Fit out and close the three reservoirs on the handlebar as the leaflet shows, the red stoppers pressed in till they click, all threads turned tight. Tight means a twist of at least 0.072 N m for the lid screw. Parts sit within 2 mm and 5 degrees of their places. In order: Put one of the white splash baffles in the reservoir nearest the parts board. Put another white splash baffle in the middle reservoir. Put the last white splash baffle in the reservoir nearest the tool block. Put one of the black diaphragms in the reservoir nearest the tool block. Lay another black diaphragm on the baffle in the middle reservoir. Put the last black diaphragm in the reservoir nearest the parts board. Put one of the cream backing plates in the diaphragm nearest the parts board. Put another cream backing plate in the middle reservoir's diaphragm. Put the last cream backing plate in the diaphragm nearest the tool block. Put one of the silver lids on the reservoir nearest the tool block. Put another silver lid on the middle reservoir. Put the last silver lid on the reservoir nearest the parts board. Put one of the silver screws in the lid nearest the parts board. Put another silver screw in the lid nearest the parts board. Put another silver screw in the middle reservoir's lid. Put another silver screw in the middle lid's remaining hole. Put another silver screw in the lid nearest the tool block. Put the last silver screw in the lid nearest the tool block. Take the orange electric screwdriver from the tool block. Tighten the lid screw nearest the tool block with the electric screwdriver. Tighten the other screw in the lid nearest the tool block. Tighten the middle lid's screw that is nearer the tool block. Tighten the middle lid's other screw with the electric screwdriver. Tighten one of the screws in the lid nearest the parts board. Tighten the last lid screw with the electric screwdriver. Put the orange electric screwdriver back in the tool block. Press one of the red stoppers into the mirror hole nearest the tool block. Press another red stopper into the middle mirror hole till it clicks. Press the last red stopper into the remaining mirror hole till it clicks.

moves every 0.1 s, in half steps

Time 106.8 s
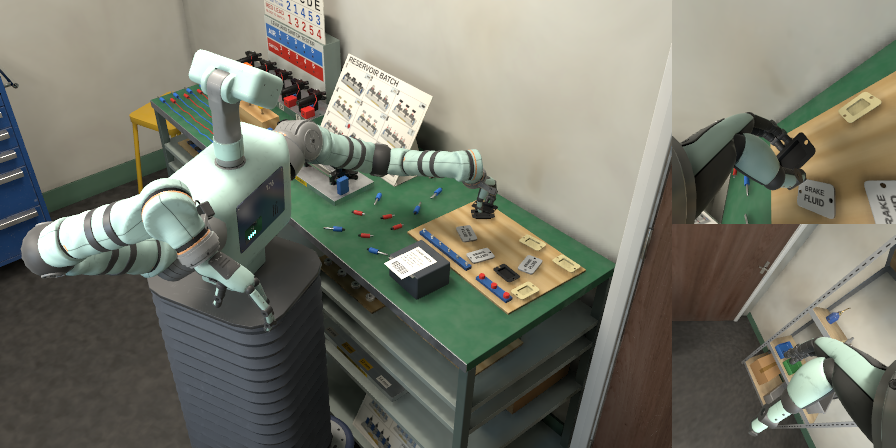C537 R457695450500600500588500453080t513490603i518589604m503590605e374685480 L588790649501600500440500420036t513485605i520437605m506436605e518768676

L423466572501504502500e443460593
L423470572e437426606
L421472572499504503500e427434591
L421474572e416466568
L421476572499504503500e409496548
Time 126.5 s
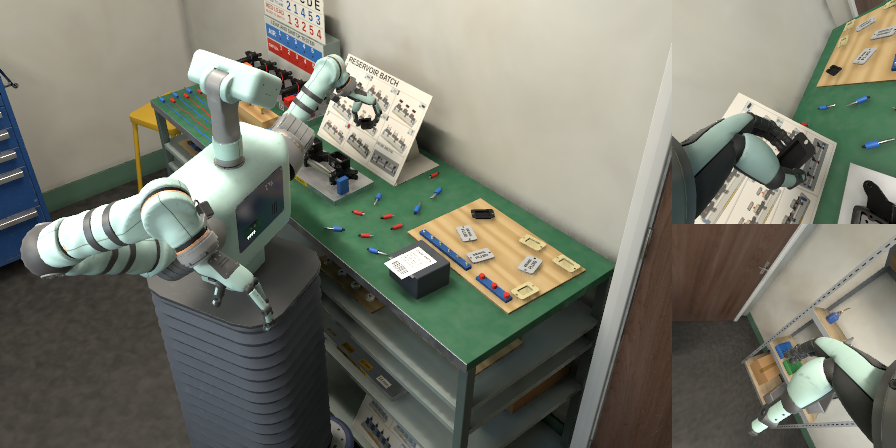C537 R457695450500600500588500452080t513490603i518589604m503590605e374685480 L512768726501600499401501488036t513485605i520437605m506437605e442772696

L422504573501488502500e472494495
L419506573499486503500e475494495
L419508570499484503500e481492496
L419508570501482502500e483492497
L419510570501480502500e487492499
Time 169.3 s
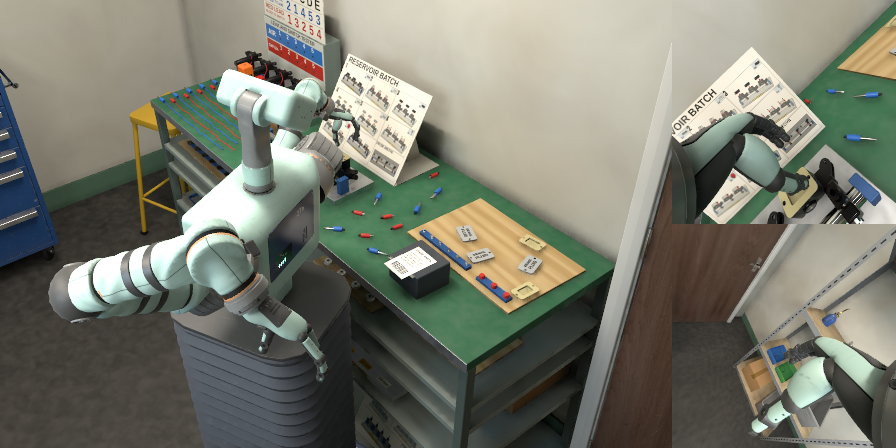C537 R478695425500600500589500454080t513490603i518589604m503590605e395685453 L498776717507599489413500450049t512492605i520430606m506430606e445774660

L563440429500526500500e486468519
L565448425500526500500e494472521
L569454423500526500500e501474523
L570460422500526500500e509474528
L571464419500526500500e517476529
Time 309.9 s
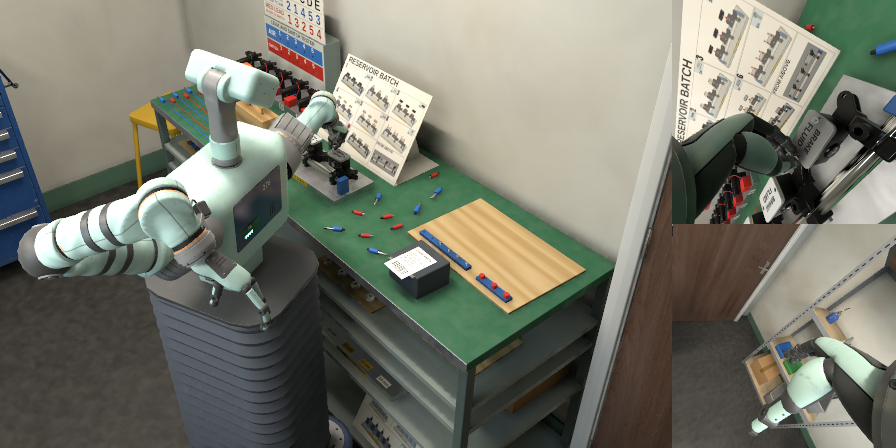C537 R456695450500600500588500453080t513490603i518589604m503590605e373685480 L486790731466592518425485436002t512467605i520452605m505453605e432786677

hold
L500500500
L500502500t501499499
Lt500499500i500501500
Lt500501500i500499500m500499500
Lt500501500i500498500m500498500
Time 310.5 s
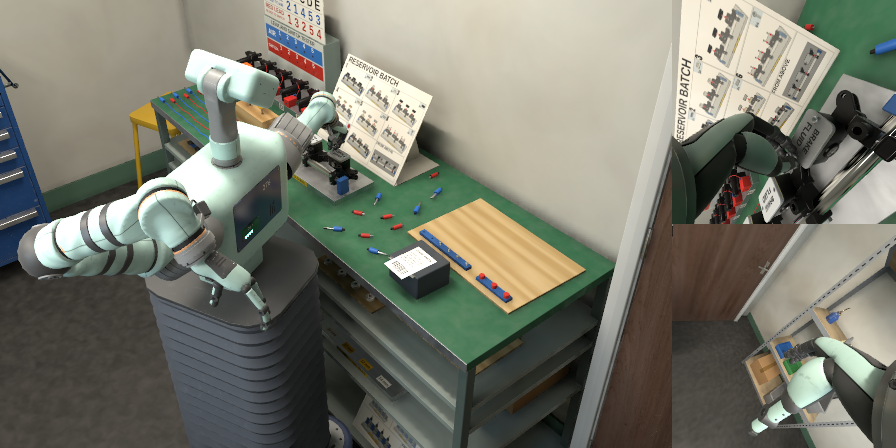C537 R456695450500600500588500453080t513490603i518589604m503590605e373685480 L486791731466592518425485436003t512468605i520452605m505453605e432786676

Lt500502500i500497500m500497500
Lt500503500i500496500m500497500
Lt500507500i500493500m500494500
Li500492500
Li500492500
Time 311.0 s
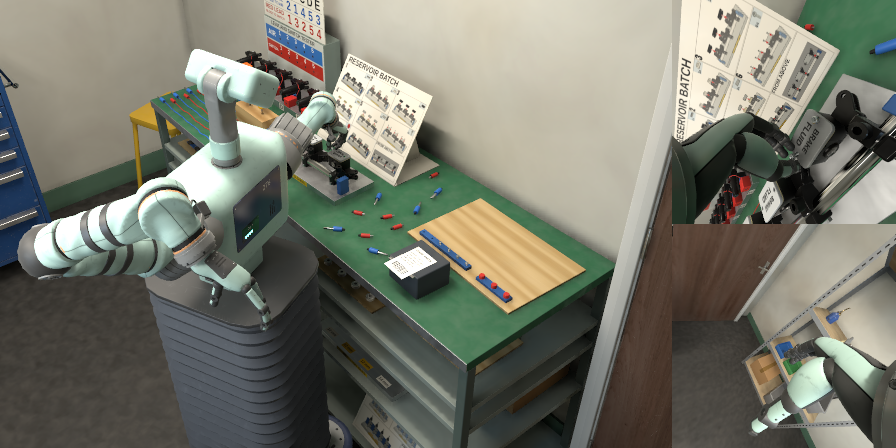C537 R456695450500600500588500453080t513490603i518589604m503590605e373685480 L486791731466592518425485436014t512474605i520447605m505447605e432786676

Li500494501
Li500495501
Lt501500500i501496501
Li501497501
hold
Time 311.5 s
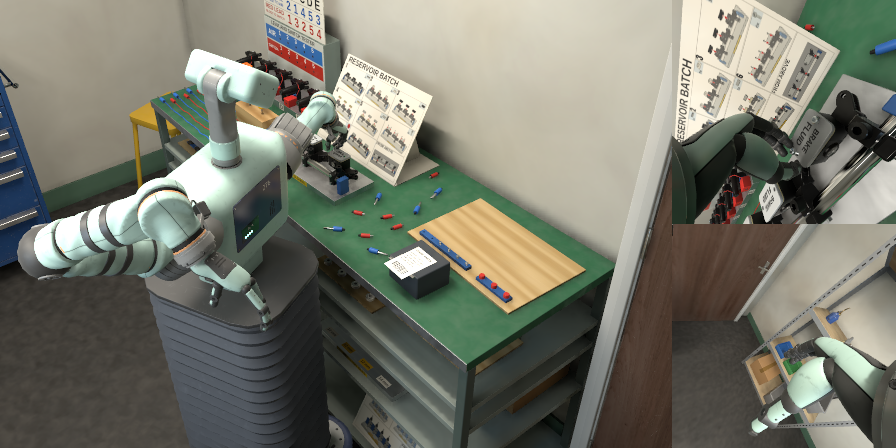C537 R456695450500600500588500453080t513490603i518589604m503590605e373685480 L486791731466592518425485436019t513476605i520443605m505446605e432786676

Li501498501
hold
Li501499501
hold
L503502501499500498500t500501499i501498500m500499500
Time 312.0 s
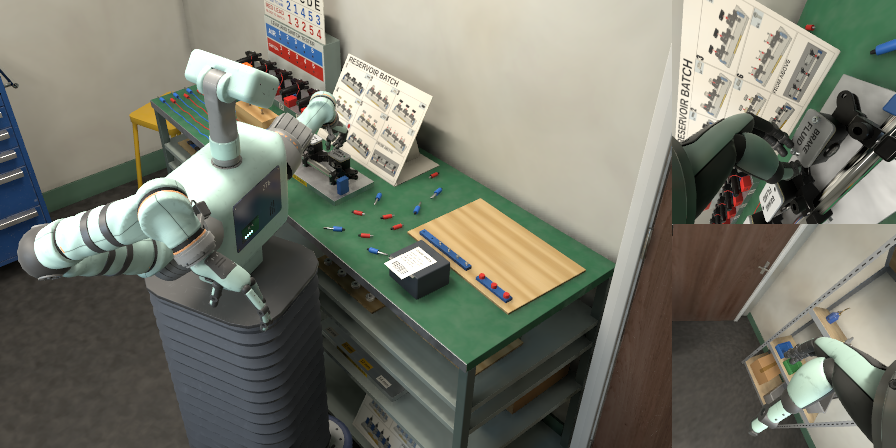C537 R456695450500600500588500453080t513490603i518589604m503590605e373685480 L486790731466592518425485436018t513476605i520444606m505446605e432786677

L501502502497498492500t500501500
L501502502493498486500e500508490
L501502502487498477500
L499502503485498471500i500497501
L499502503485498471500
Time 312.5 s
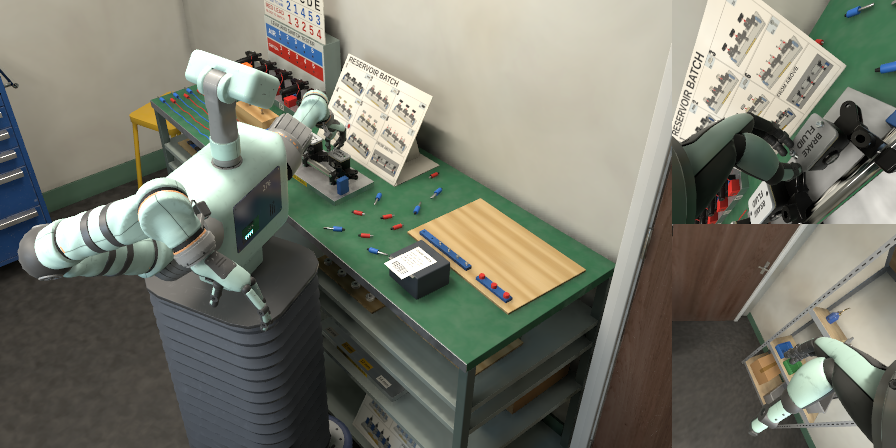C537 R456695450500600500588500453080t513490603i518589604m503590605e373685480 L486791731482598510424493435020t513477605i520443605m505445605e431787674

L501502504486498473500
L501502504488498479500e503508486
L501502502491498484500
L503500501496500491500i500500499
hold
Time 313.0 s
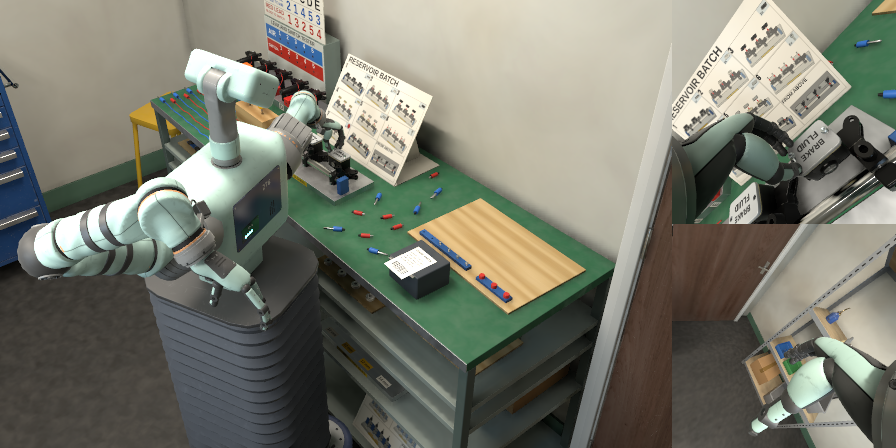C537 R456695450500600500588500453080t513490603i518589604m503590605e373685480 L487792731500600500425500434021t513477605i520442606m505445605e431789671

Li500502500
Lt500496499i500502500m500502500
Lt500494500i500504500m500504500
Li500505500m500504500
Lt500496500i500505500m500505500
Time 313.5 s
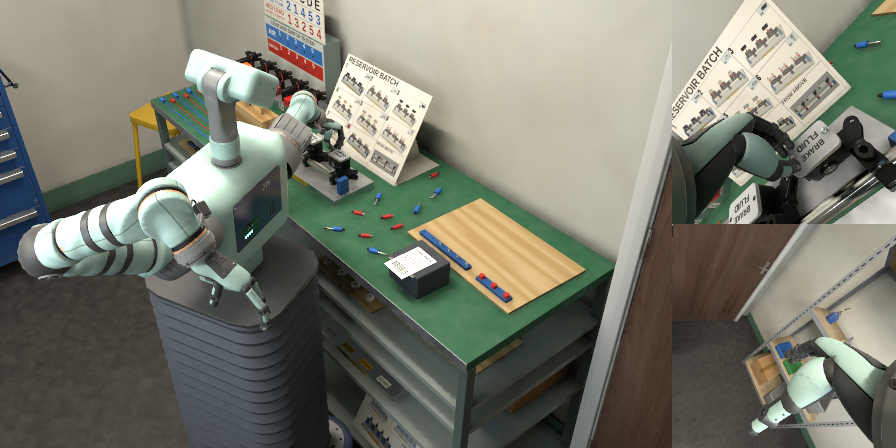C537 R456695450500600500588500453080t513490603i518589604m503590605e373685480 L487792731500600500424500435013t513472605i520446605m505448605e431789671

Lt500495500i500505500m500505500
Lt500495500i500505500m500505500
Lt500495500i500505500m500505500
Lt500494500i500505500m500505500
Lt500498499i500502500m500501500
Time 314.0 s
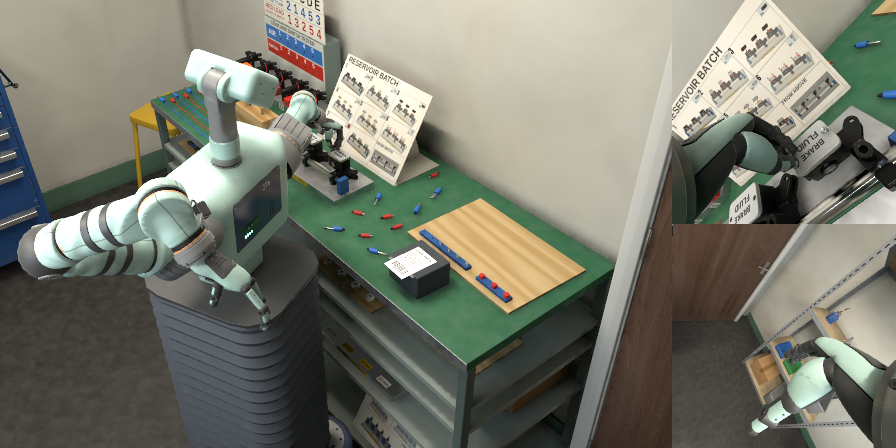C537 R456695450500600500588500453080t513490603i518589604m503590605e373685480 L487792731500600500424500435001t513468606i521453606m505455606e431789671

hold
Lt500498498i499500499
L500500500t500498499
hold
L498498501
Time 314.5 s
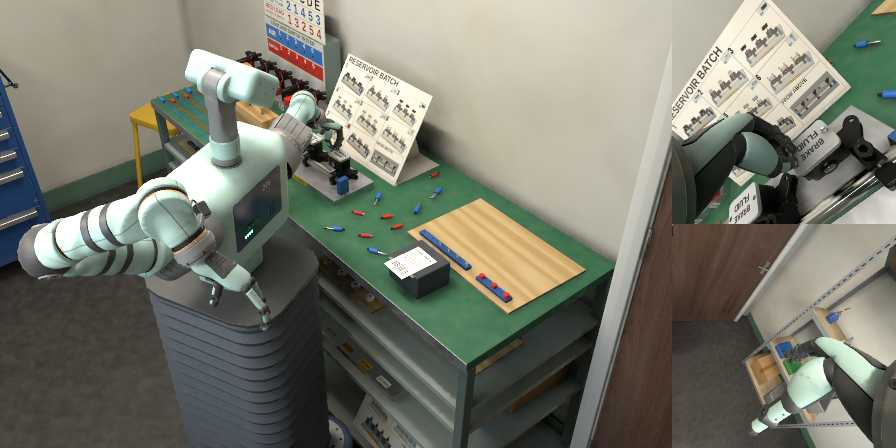C537 R456695450500600500588500453080t513490603i518589604m503590605e373685480 L487792731500600500424500435002t513467604i520452605m505454606e431789671

L498496501
hold
hold
Lt500499500i500501500
Lt500501500i500499500m500499500
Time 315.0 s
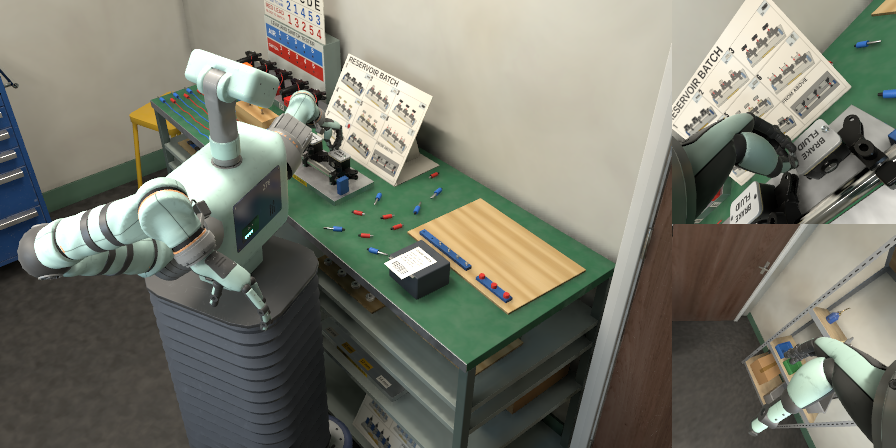C537 R456695450500600500588500453080t513490603i518589604m503590605e373685480 L486792731500600500424500435003t513468605i520451606m505454606e430789671

Lt500502500i500498500m500498500
L500498500t500502500i500498500m500497500
Lt500503500i500497500m500497500
Lt500506500i500494500m500493500
Li500496500
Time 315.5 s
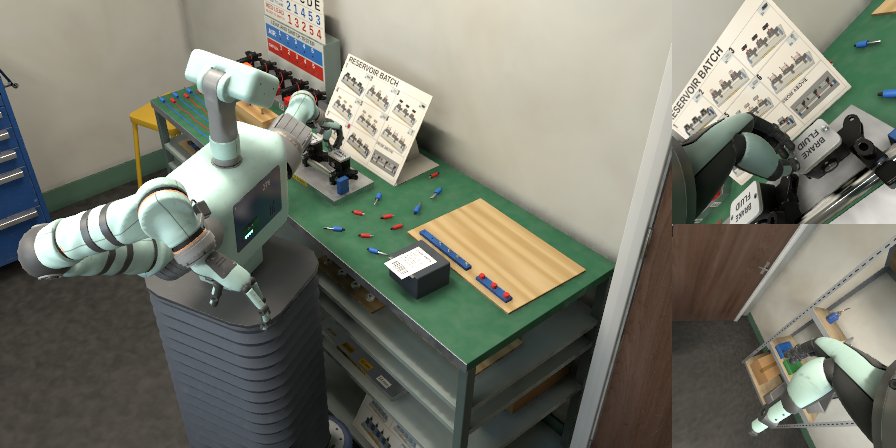C537 R456695450500600500588500453080t513490603i518589604m503590605e373685480 L486792731500600500424500435013t512473605i520446605m505448605e430789671

Li500499500
hold
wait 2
L503498498t500502500i500499500m500499500
L505498497t500496500i500503500m500503500
L505498497t500494500i500505500m500506500
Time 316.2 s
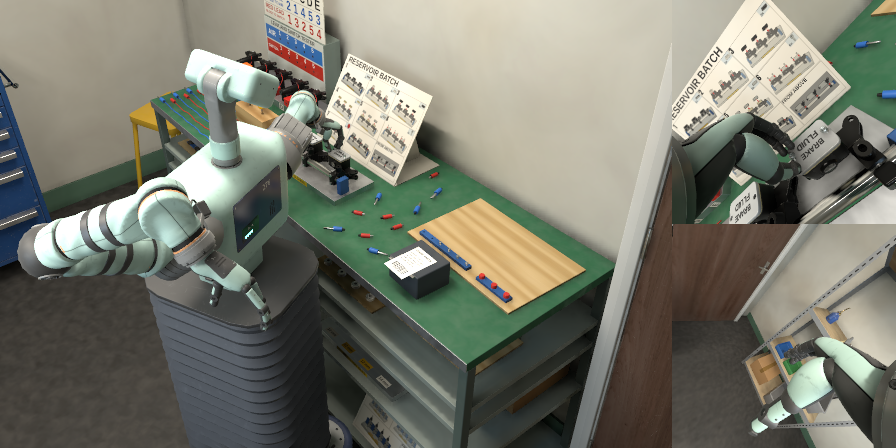C537 R456695450500600500588500453080t513490603i518589604m503590605e373685480 L486792731500600500424500435017t512475605i520446605m505446606e430789671

Li500506500
Lt500495500i500506500m500506500
Lt500495500i500506500m500506500
Lt500495500i500506500m500506500
Lt500499499i499501499m500501499
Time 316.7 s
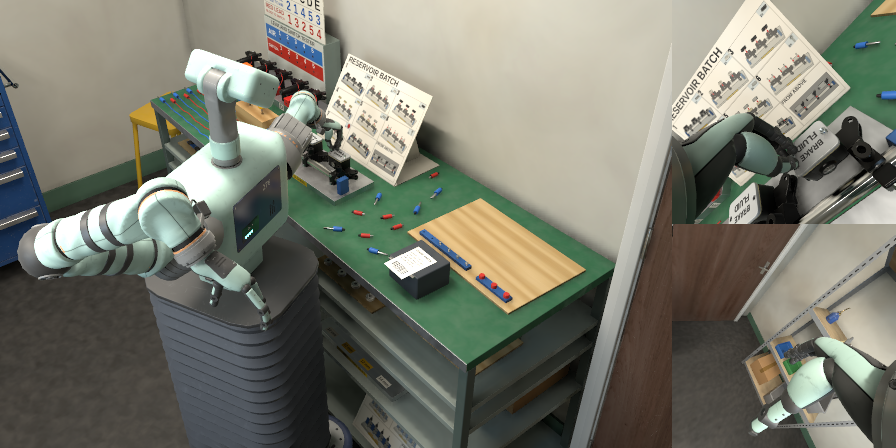C537 R456695450500600500588500453080t513490603i518589604m503590605e373685480 L487792731500600500424500435002t512469605i521454606m506454606e430789671

Li499500499
hold
L501498502
L499496503
hold
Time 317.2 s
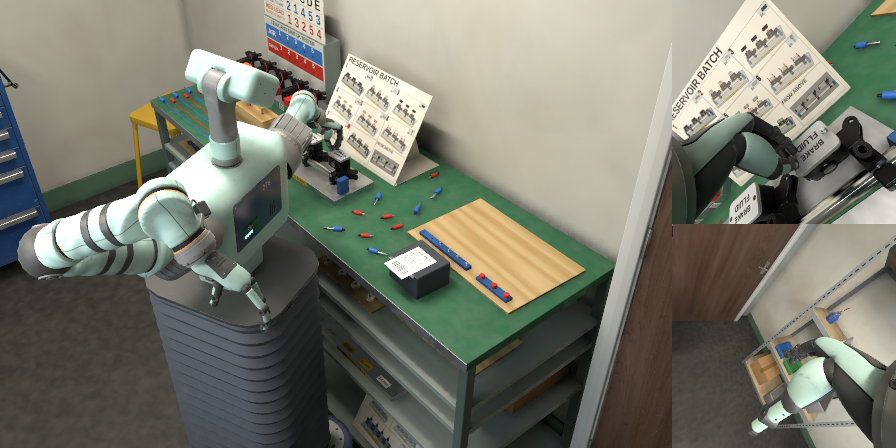C537 R456695450500600500588500453080t513490603i518589604m503590605e373685480 L487791731500600500424500435003t512469604i520454605m506453605e430789671

L498496501
hold
hold
Lt500499500
Lt500501500i500499500m500499500
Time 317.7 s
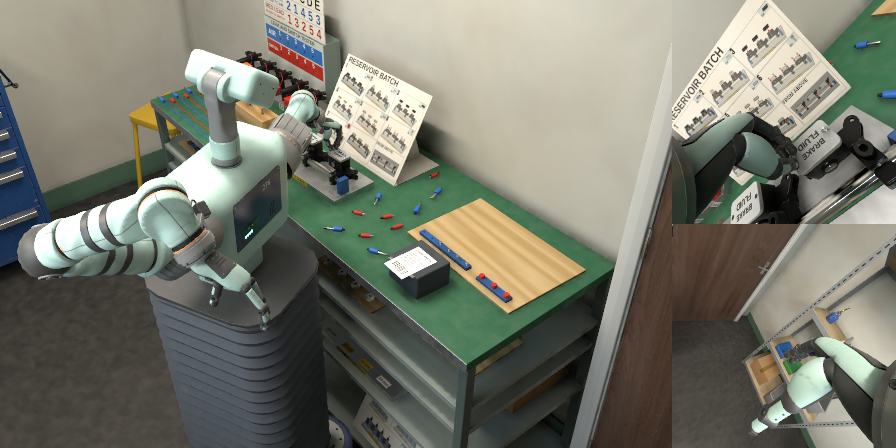C537 R456695450500600500588500453080t513490603i518589604m503590605e373685480 L486791731500600500424500435004t512470604i520454605m506453605e430788671

Lt500502500i500498500
Lt500502500i500497500m500498500
Lt500503500i500496500m500497500
Lt500505500i500493500m500494500
Lt500503500
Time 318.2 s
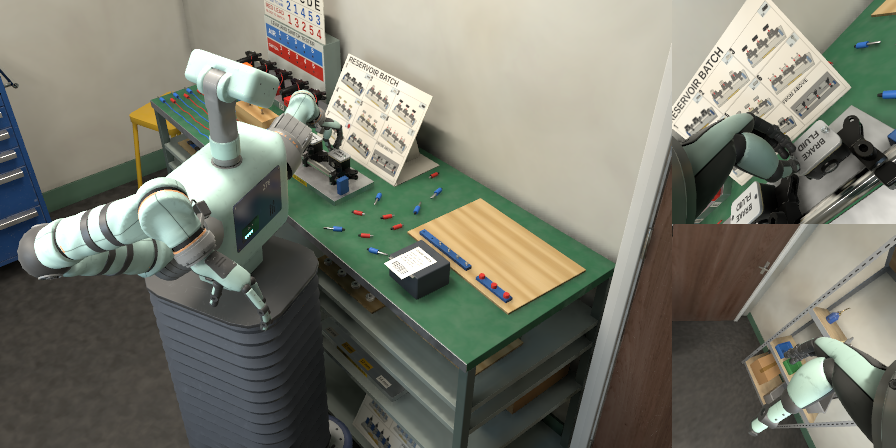C537 R456695450500600500588500453080t513490603i518589604m503590605e373685480 L486791731500600500424500435012t512473604i520449605m506449605e430788671

hold
Li500499500
hold
hold
L504478499
L511458495500504500500
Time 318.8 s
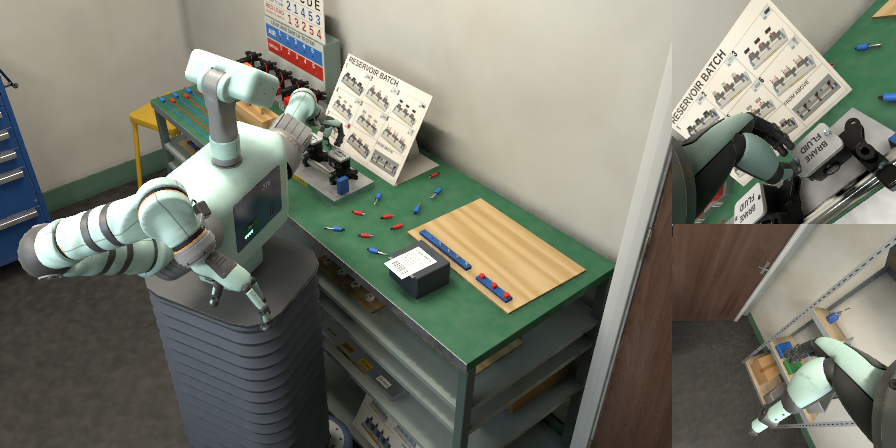C537 R456695450500600500588500453080t513490603i518589604m503590605e373685480 L487788731500600500424500435017t512475604i520446605m506446606e430787672

L531450481500508500500e495474539
L555450467500512500500e509474545
L576458455498516501500e518476548
L586468446498516501500e530478547
L589474439499516498500e538484542
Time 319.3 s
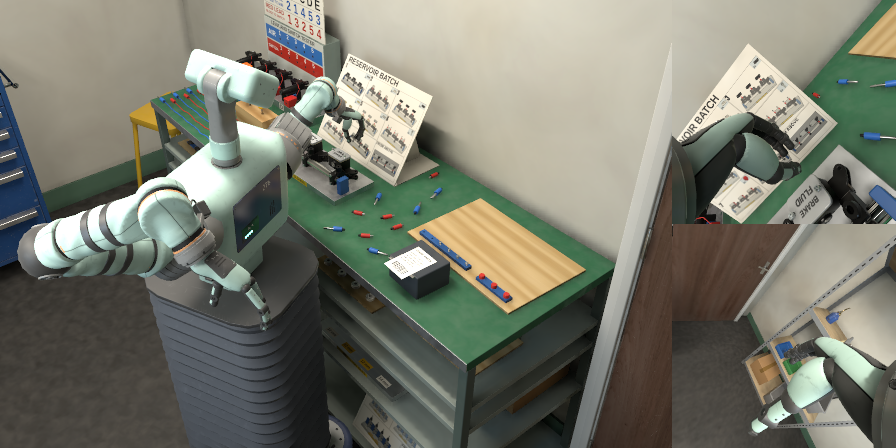C537 R456695450500600500588500453080t513490603i518589604m503590605e373685480 L502778721499600500417500444017t512475604i520446605m506446606e433780685

L590480436499518498500e546488539
L587486433499518498500e554488536
L583490431499518498500e558492531
L580494426499518498500e563494525
L578498422499516498500e566496518
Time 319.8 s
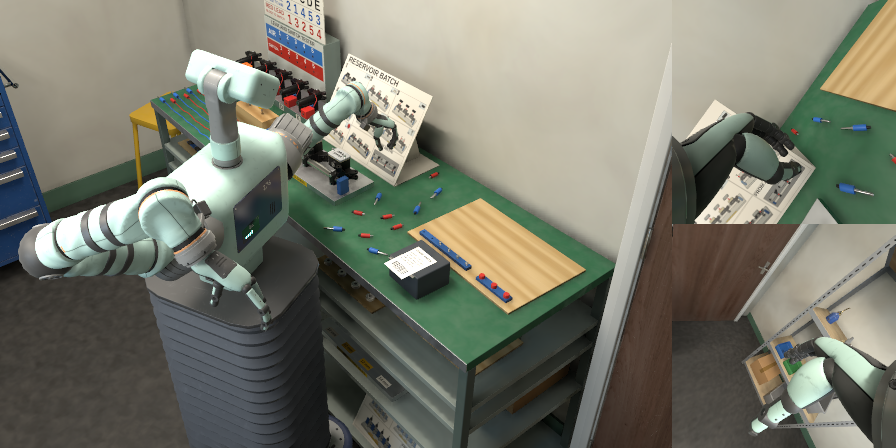C537 R456695450500600500588500453080t513490603i518589604m503590605e373685480 L527775701499600500409500459017t512475604i520446605m506446606e447777694

L573504419499516498500e567500510
L569510414499518498500e567506502
L563516411499518498500e567512495
L557520410499518498500e564516488
L552526406499518498500e560520478
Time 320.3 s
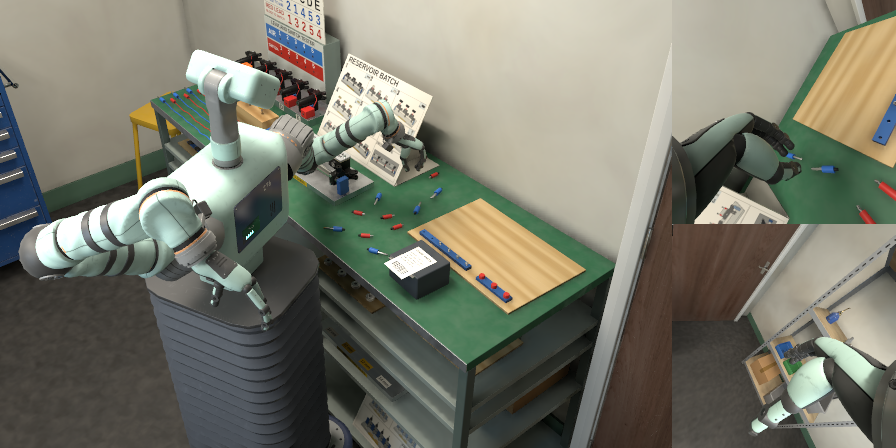C537 R456695450500600500588500453080t513490603i518589604m503590605e373685480 L545780677499600501403500475017t512475604i520446605m506446606e466779695

L547530405499518498500e556524469
L542534406499516498500e552528462
L539540405497518499500e546530457
L536544407497518499500e539532454
L533548410499518498500
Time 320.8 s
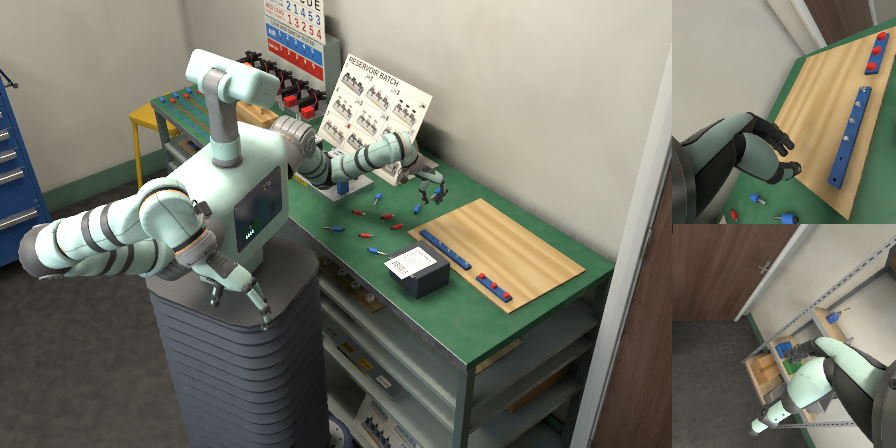C537 R456695450500600500588500453080t513490603i518589604m503590605e373685480 L556792651499600501400499490017t512475604i520446605m506446606e479785685

L527554416499516498500
L521556428499516498500
L513550452499512498500
L507538475499508498500
L502520489
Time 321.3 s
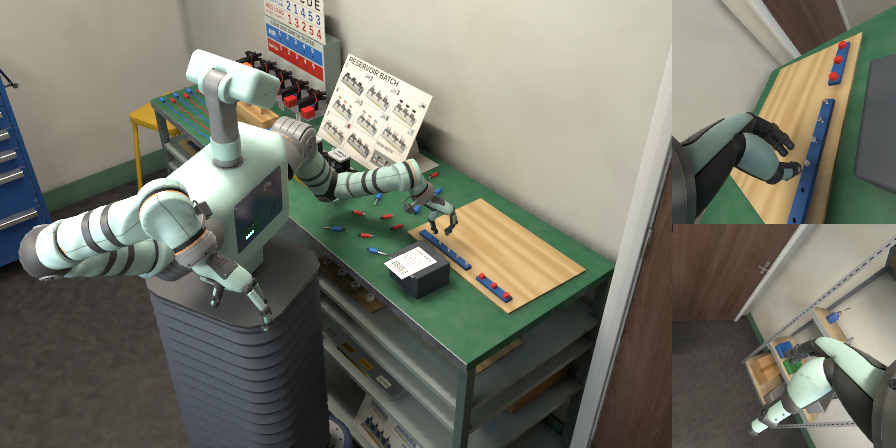C537 R456695450500600500588500453080t513490603i518589604m503590605e373685480 L560805637500600501400500501017t512475604i520446605m506446606e482791677

hold
hold
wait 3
L497498502
hold
hold
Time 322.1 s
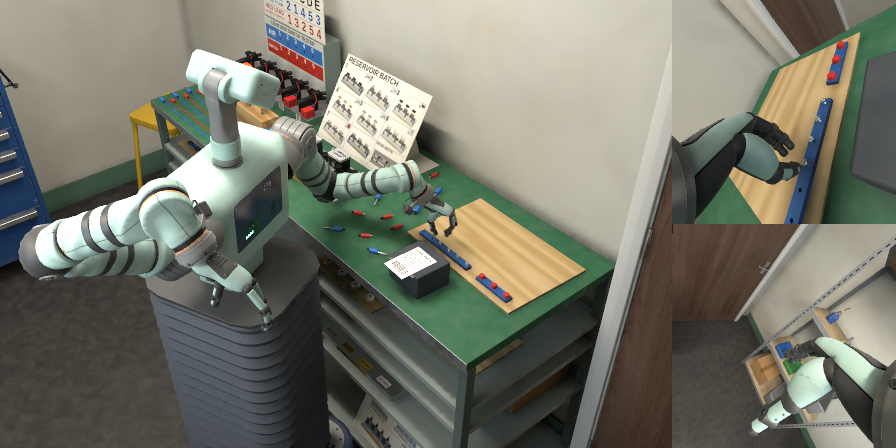C537 R456695450500600500588500453080t513490603i518589604m503590605e373685480 L560805637500600500400500501017t512475604i520446605m506446606e481791677

hold
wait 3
L498514501497502499500
L497530502
L498530504
L499524503
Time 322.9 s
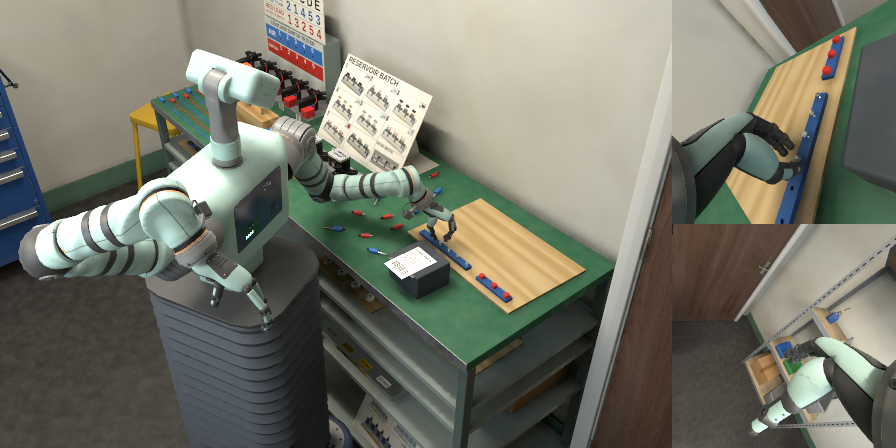C537 R456695450500600500588500453080t513490603i518589604m503590605e373685480 L560810638500600499400500502017t512475604i520446605m506446606e478791677

L500514500
L500506500
hold
hold
Lt500497500i500502500m500503500
Lt500495500i500505500m500506500
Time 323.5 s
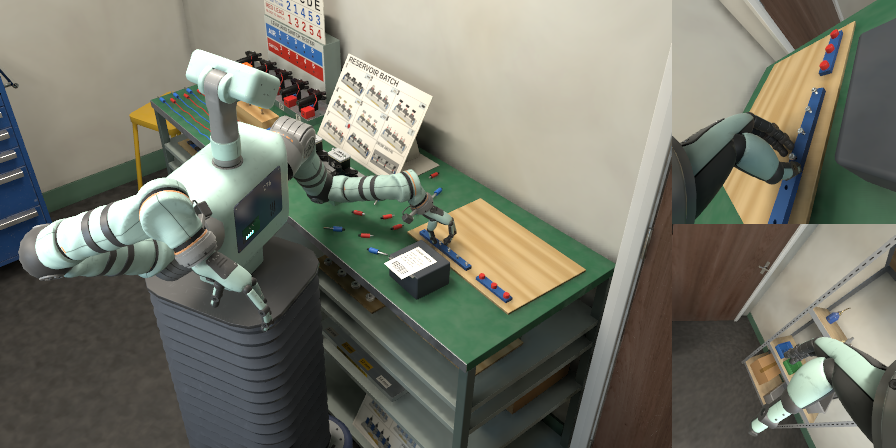C537 R456695450500600500588500453080t513490603i518589604m503590605e373685480 L560813637500600499400500502016t512475604i520446605m506446606e477792677

hold
Lt500495500i500505500m500506500
Lt500496500i500505500m500506500
Lt500495500i500505500m500506500
L498498501t500499499i500501499m500501499
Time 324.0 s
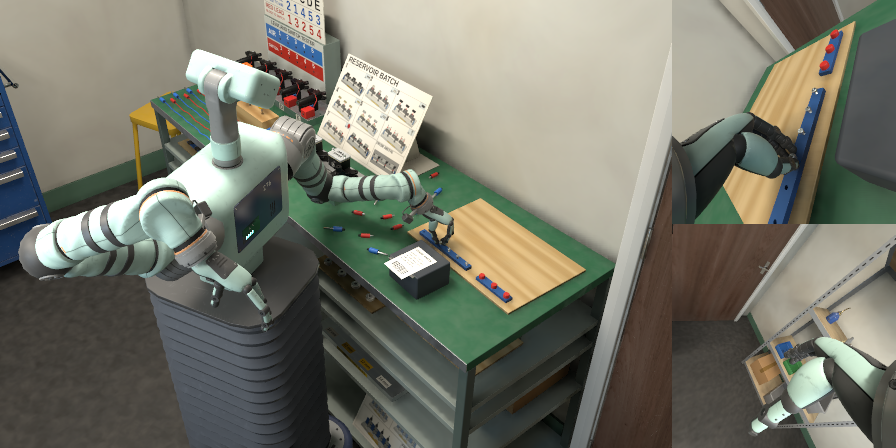C537 R456695450500600500588500453080t513490603i518589604m503590605e373685480 L560813637500600499400500502003t512469605i520453606m506455606e477792677

hold
Lt501499499
L500494500
L500492500
L498490501
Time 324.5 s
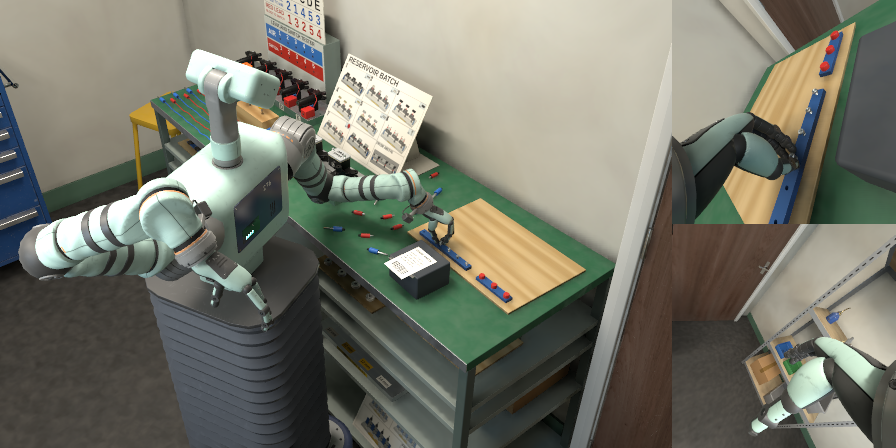C537 R456695450500600500588500453080t513490603i518589604m503590605e373685480 L560812637500600499400500502004t513469604i520452605m506454605e478792677

L498490501
L498492501
hold
hold
hold
Lt500499500
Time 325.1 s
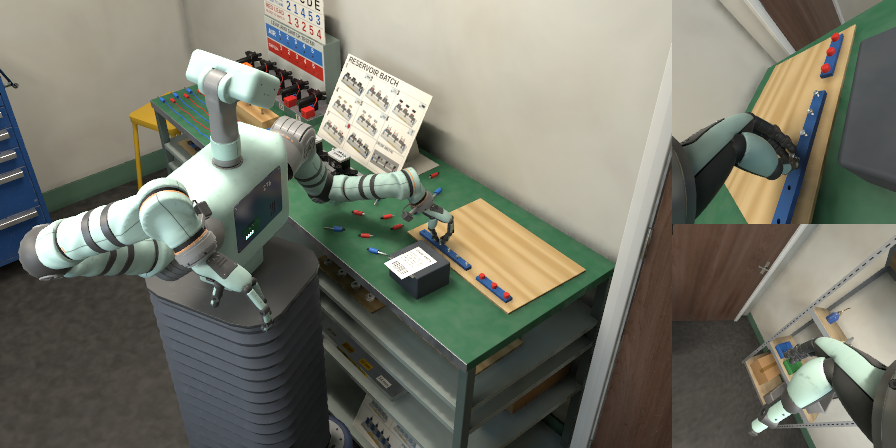C537 R456695450500600500588500453080t513490603i518589604m503590605e373685480 L560811637500600499400500502004t513469604i520452605m506454605e478792677

hold
hold
L498476504500498500500
L497454509500496500500
L490440531500492500500
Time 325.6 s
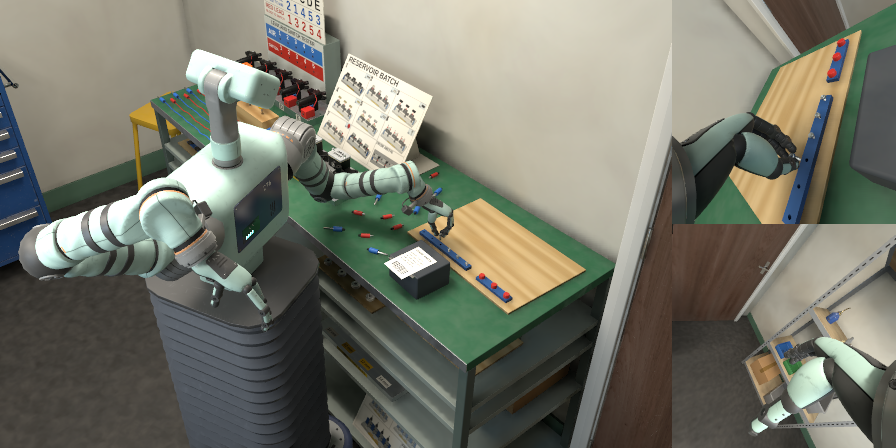C537 R456695450500600500588500453080t513490603i518589604m503590605e373685480 L559805639500600499400500500004t513469604i520452605m506454605e479791677

L480436555500488500500
L472440575501488502500
L467446586501488502500
L463454591501486502500
L460460593501484502500
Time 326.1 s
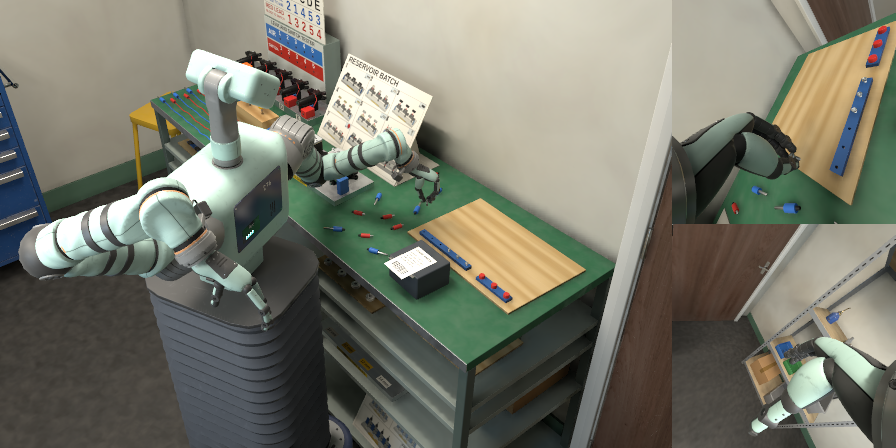C537 R456695450500600500588500453080t513490603i518589604m503590605e373685480 L551791661500600499401500487004t513469604i520452605m506454605e473785688

L457464593500486500500e444478531
L457468593500486500500e441480523
L454472592501486502500e440478522
L451474592501486502500e439478517
L446476591501486502500e439482510
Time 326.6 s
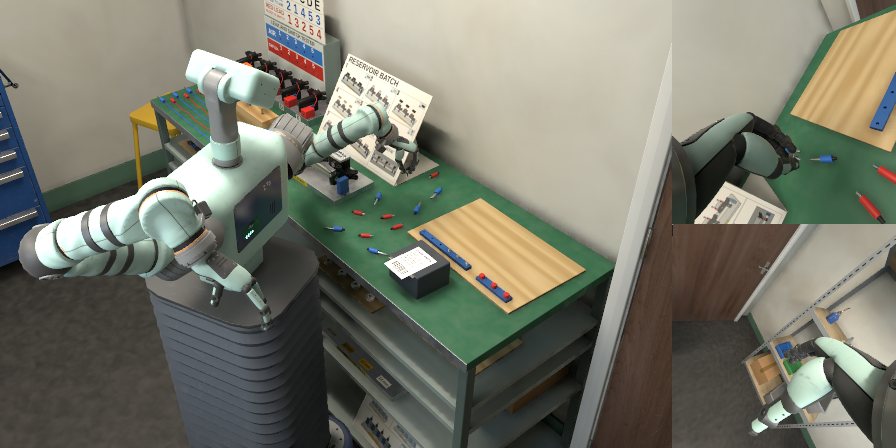C537 R456695450500600500588500453080t513490603i518589604m503590605e373685480 L538783686500600499403500475004t513469604i520452605m506454605e457779694

L442478588503486501500e437484504
L441482587503486501500e440484500
L438484583501486502500e444486497
L434486581501486502500e446488491
L431488579501484502500e448490487
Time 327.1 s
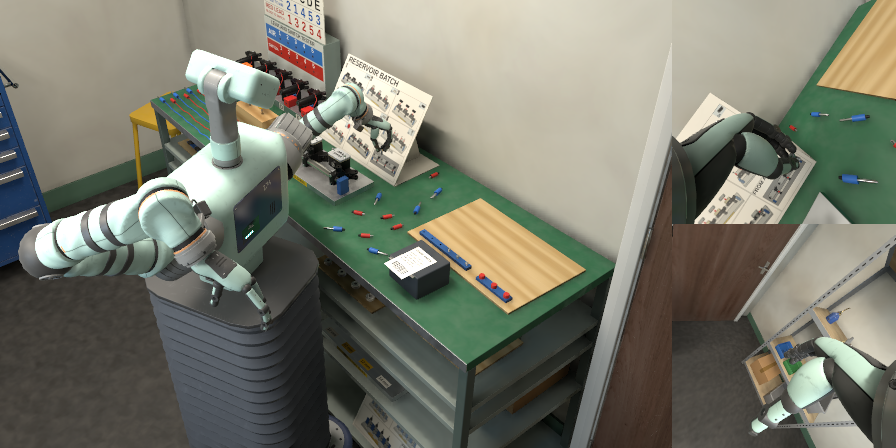C537 R456695450500600500588500453080t513490603i518589604m503590605e373685480 L521779709500600499407500462004t513469604i520452605m506454605e440775694

L428490576501486502500e451490485
L426492572501486502500e453492484
L424492569501486502500e457492483
L423494568501486502500e459492482
L420498567501486502500e463494482
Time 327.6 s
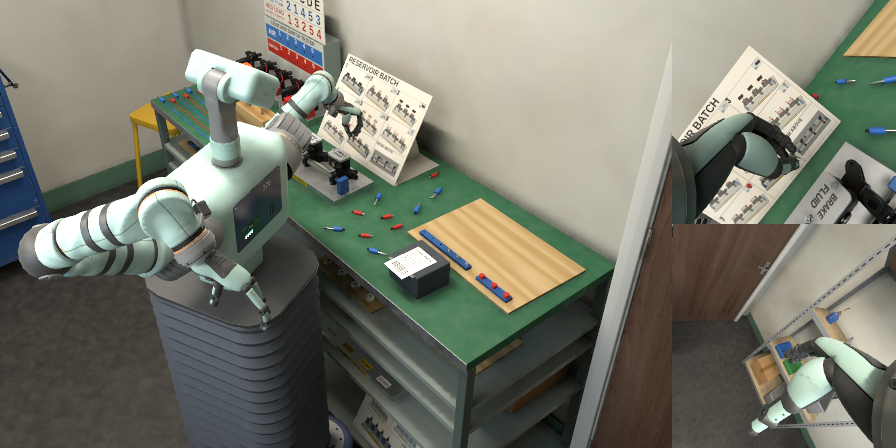C537 R456695450500600500588500453080t513490603i518589604m503590605e373685480 L499777729499600499413499451004t513469604i520452605m506454605e427773689

L418500564501486502500e468496481
L418504561501486502500e472498480
L420510560501486502500e479502480
L425520554501486502500e486508480
L434528545501488502500e492512481
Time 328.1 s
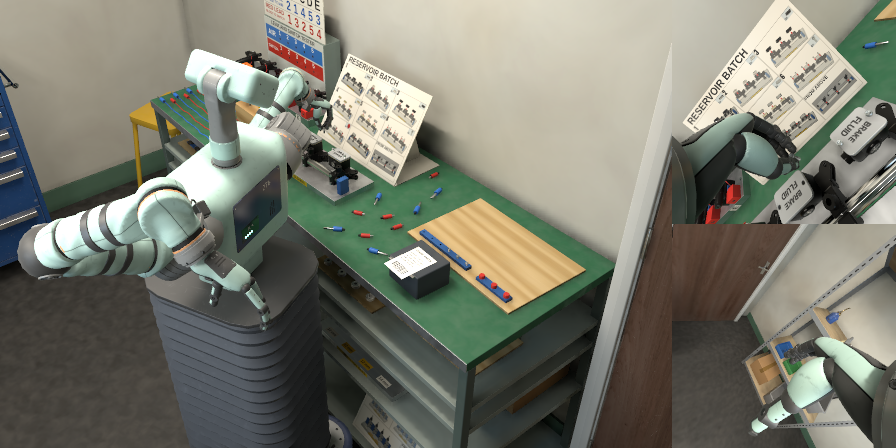C537 R456695451500600500588500453080t513490603i518589604m503590605e373685480 L477781745499600499420499440004t513469604i520452605m506454605e421773684

L457532529501490502500
L480532514502494503500
L495518503
hold
hold
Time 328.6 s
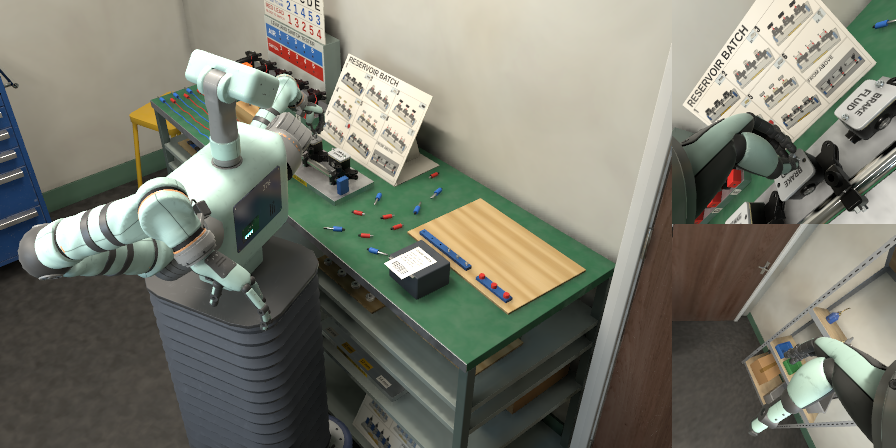C537 R456695451500600500588500453080t513490603i518589604m503590605e373685480 L472786748498600500422498437004t513469604i520452605m506454605e421776680

L502498499500498500500
hold
hold
hold
L503498501
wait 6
L503498498
hold
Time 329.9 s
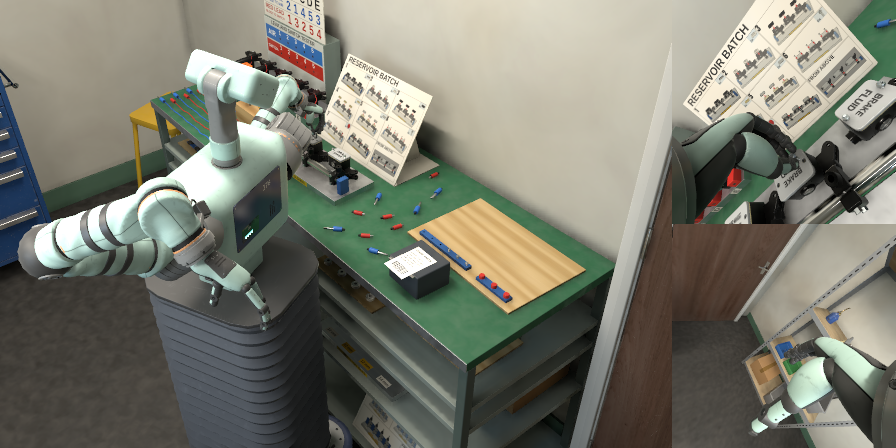C537 R456695451500600500588500453080t513490603i518589604m503590605e373685480 L472786748498600500423498437004t513469604i520452605m506454605e421776680

hold
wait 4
L503502501503502501500
L503508501
L502506499503500501500
hold
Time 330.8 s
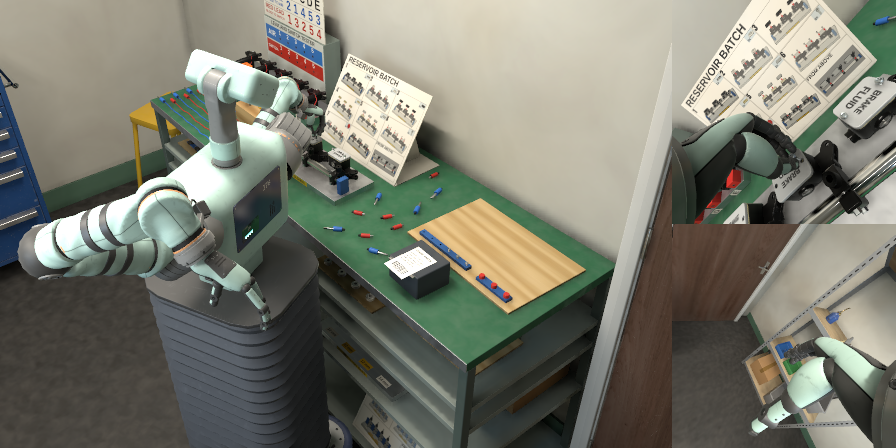C537 R456695451500600500588500453080t513490603i518589604m503590605e373685480 L472788748498600502422499437004t513469604i520452605m506454605e422778679

hold
hold
hold
L503498501
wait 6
L502498499
L502500499498500501500
L502502499
L500504500
